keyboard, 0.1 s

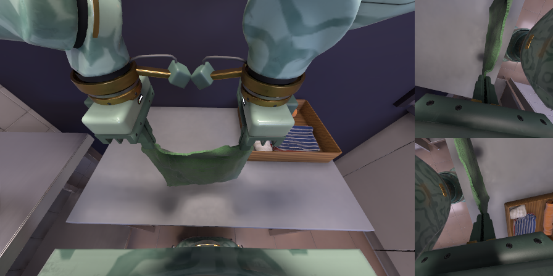R 77 228 165, 1 100 3, 1 -3 100, 3. L -120 227 168, 0 100 3, 0 3 -100, 3. Base. Head 0 52. Camera 1337, 0 79 62, 100 0 0

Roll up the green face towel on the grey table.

R> x3 L> x2
